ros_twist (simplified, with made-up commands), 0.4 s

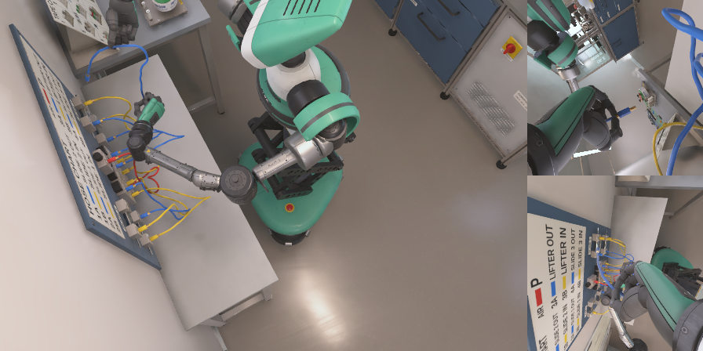R 474 -203 1331, 58 71 -40, 0 -49 -87, 0, tips 18 45 106, 18 60 107, 7 45 63, -10 43 56, -22 41 51. L 463 -217 1066, 13 -97 -19, 99 12 8, 0, tips 17 -37 106, 19 -54 108, 7 -44 63, -10 -42 57, -22 -41 51. Base. Camera 428 619 2209, -15 -33 -93, -88 47 -2

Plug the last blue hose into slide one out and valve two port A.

right_twist: {linear: {x: -0.001, y: 0.003, z: -0.003}, angular: {x: 0.00, y: 0.02, z: 0.00}}
right_gripper: {position: 0.000}
right_thumb: {thumb_x: 0.000, thumb_y: 0.000, thumb_z: 0.000}
right_index: {index_x: 0.000, index_y: 0.000, index_z: 0.000}
right_middle: {middle_x: 0.000, middle_y: 0.000, middle_z: 0.000}
right_ring: {ring_x: 0.000, ring_y: 0.000, ring_z: 0.000}
right_little: {little_x: 0.000, little_y: 0.000, little_z: 0.000}
left_twist: {linear: {x: -0.012, y: 0.109, z: 0.121}, angular: {x: 0.28, y: -0.54, z: -0.06}}
left_gripper: {position: 0.000}
left_thumb: {thumb_x: 0.000, thumb_y: 0.000, thumb_z: 0.000}
left_index: {index_x: 0.000, index_y: 0.000, index_z: 0.000}
left_middle: {middle_x: 0.000, middle_y: -0.002, middle_z: -0.003}
left_ring: {ring_x: 0.001, ring_y: -0.004, ring_z: -0.002}
left_little: {little_x: 0.000, little_y: 0.000, little_z: 0.000}
cmd_vel: {linear: {x: 0.000, y: 0.000}, angular: {z: 0.000}}
